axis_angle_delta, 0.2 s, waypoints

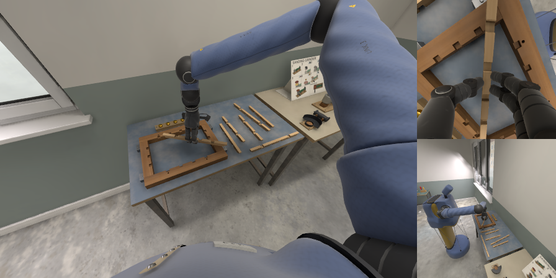R 658 25 91, -3 2 -100, -96 28 4, 9, tips 0 -16 176, 15 16 178, -15 16 178. Base. Head -5 47. Camera 136 -10 645, 67 -6 -74, -8 -100 0

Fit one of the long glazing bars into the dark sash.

position: -0.3 3.0 -0.1; rotation: 0.00 -0.03 1.00 14.7; gripper: 0.0; thumb: 0.0 2.8 -1.6; index: 0.0 -2.4 -1.1; middle: 0.0 -2.3 -1.0
base: 0.0 0.0 0.0
